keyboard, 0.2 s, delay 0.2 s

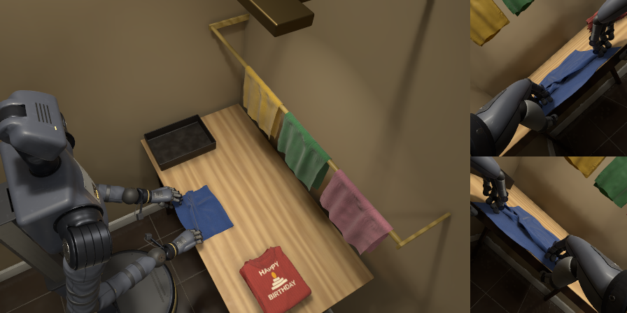R -124 1444 604, 32 90 29, 66 -43 61, 29, tips 15 26 124, 21 69 125, 4 71 125, -12 67 122, -27 69 109. L -217 1443 772, 42 90 11, -87 43 -23, 29, tips 15 -26 124, 21 -69 125, 4 -71 125, -12 -67 122, -28 -69 110. Base. Camera 2248, 3 81 59, 100 -4 0

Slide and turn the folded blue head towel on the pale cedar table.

R> a1 r1 s1 x5 thumb 0 -2 1 index 0 -2 0 middle 0 -3 0 ring 0 2 -1 little 0 1 0 L> a2 r1 s1 x6 thumb -1 3 1 index 0 1 0 middle 0 3 0 ring -1 -2 0 little -1 -2 -1
